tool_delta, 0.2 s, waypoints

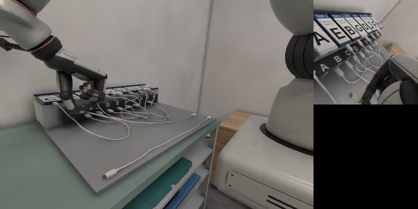R -213 164 450, 9 100 1, 49 -6 87, 0, tips 23 57 155, 26 74 157, 9 64 89, -14 61 79, -31 60 72. Base. Camera 254, 1 27 96, 100 -5 0

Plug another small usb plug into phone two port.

R521508495502499518500t505520489i504482489m500500499r499500499l500500500 B500500500
